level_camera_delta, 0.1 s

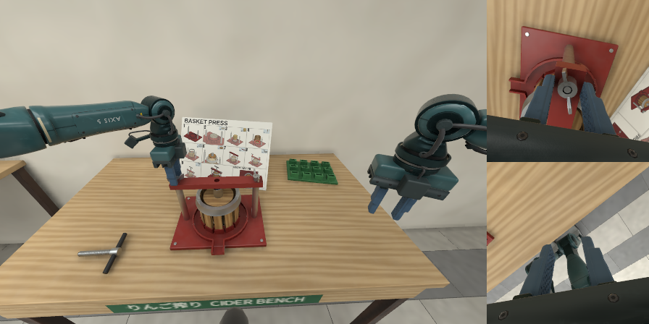R 309 303 261, 1 100 0, 91 -1 -41, 34. L -209 345 424, 0 100 -2, 0 2 100, 32. Base. Head -2 34. Camera 552, 0 56 83, 100 0 0

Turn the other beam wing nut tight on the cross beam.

L499500500500500499475 B500500500 E500500
